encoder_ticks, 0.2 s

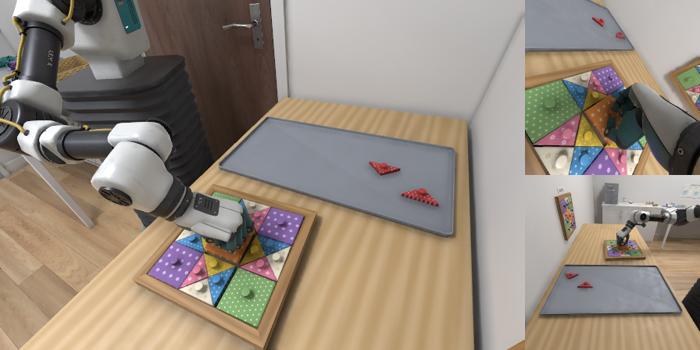R joints 14 55 83 67 -60 -20, 484 -538 36, 0 0 -100, 98 20 0, 3, tips 17 33 106, 18 58 108, 6 43 70, -10 41 62, -21 39 56. Torso joints 291. Base. Camera 639 -799 440, -20 73 -65, 98 17 -11
2204,2678,2989,2805,1366,1817,3,17,33,106,18,58,108,6,43,70,-10,41,62,-21,39,56,291,0,0,2048

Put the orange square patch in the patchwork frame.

2194,2677,2997,2795,1378,1832,0,17,34,105,18,56,107,6,43,69,-10,41,62,-21,39,57,291,0,0,2048
